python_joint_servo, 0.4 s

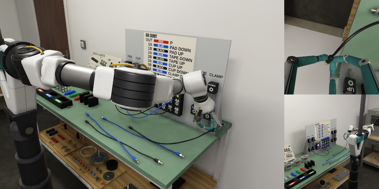R joints 102 81 -118 101 66 -50 -41, 612 -593 152, 48 -13 -87, 30 95 2, 7, tips 0 -16 198, 6 6 198, -3 5 197. Torso joints 494. Base. Camera -223 -933 668, 67 63 -38, 69 -72 1
arm.servo_j([1.774, 1.408, -2.061, 1.761, 1.154, -0.880, -0.723])
arm.gripper.move(0.007)
arm.move_thumb(0.000, -0.016, 0.198)
arm.move_index(0.006, 0.006, 0.198)
arm.move_middle(-0.003, 0.005, 0.197)
torso.move(0.494)
base.move(0.000, 0.000, 0.000)

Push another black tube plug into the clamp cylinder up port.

arm.servo_j([1.799, 1.260, -2.124, 1.711, 1.292, -0.783, -0.979])
arm.gripper.move(0.005)
arm.move_thumb(0.000, 0.000, 0.193)
arm.move_index(-0.008, -0.007, 0.190)
arm.move_middle(0.011, -0.008, 0.190)
